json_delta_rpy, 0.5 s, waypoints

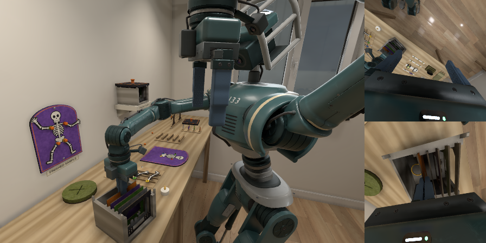R 495 77 120, 0 0 -100, -76 64 0, 1. L 292 337 474, 0 0 -100, 0 100 0, 110. Base. Camera 370 621 537, -13 -95 -29, -99 13 3

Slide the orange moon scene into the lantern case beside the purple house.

{"right": {"position": {"x": -0.1, "y": 0.0, "z": -3.9}, "grip": 0.10}, "base": {"forward": -0.1, "left": -0.1, "turn_left": 0.0}}
